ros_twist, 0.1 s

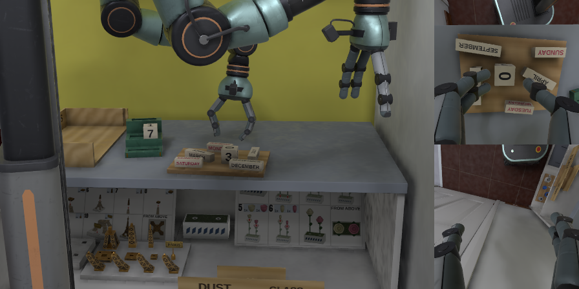R 482 -188 288, 0 0 -100, 0 100 0, 126, tips 0 -75 146, 12 74 147, -12 74 147. L 354 340 93, -16 -12 -98, -92 37 10, 49, tips 0 34 145, 12 -32 146, -12 -32 146. Base. Camera 21 -1159 519, 19 94 -29, 98 -20 -1

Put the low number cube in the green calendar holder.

right_twist: {linear: {x: 0.000, y: 0.000, z: 0.000}, angular: {x: 0.00, y: 0.00, z: 0.00}}
right_gripper: {position: 0.126}
right_thumb: {thumb_x: 0.000, thumb_y: 0.000, thumb_z: 0.000}
right_index: {index_x: 0.000, index_y: 0.000, index_z: 0.000}
right_middle: {middle_x: 0.000, middle_y: 0.000, middle_z: 0.000}
left_twist: {linear: {x: -0.002, y: 0.002, z: -0.059}, angular: {x: 0.00, y: 0.00, z: 0.00}}
left_gripper: {position: 0.049}
left_thumb: {thumb_x: 0.000, thumb_y: 0.000, thumb_z: 0.000}
left_index: {index_x: 0.000, index_y: 0.000, index_z: 0.000}
left_middle: {middle_x: 0.000, middle_y: 0.000, middle_z: 0.000}
cmd_vel: {linear: {x: 0.000, y: 0.000}, angular: {z: 0.00}}
